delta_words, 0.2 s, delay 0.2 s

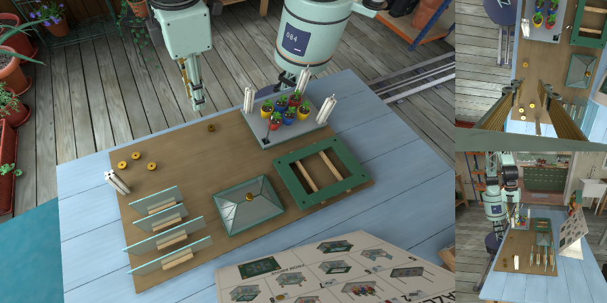R -86 446 430, 1 100 1, 39 1 -92, 40. Base. Camera 680, -1 86 50, 100 1 0

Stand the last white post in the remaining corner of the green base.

R left 98 down 5 near 74 tipnear 1 tipleft 1
